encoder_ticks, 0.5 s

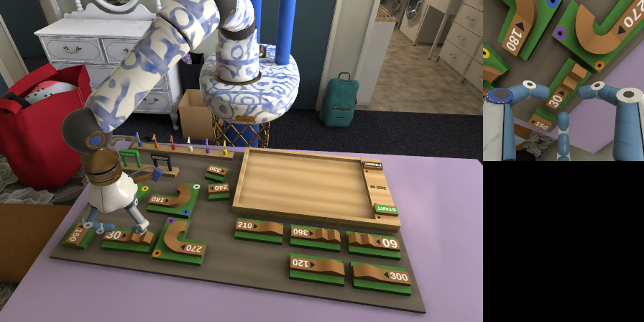R joints 0 65 -38 71 41 58 -45, 600 -202 70, -1 0 -100, 100 2 -1, 46, tips 0 -31 133, 27 16 133, -27 16 133. Torso joints 577. Base. Camera 982 78 594, -76 -5 -65, -7 100 0
2045,2791,1612,2853,2518,2711,1540,46,0,-31,133,27,16,133,-27,16,133,577,0,0,2048

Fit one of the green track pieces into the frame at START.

2056,2835,1620,2806,2533,2700,1587,46,0,-32,134,27,16,132,-27,15,132,577,0,0,2048
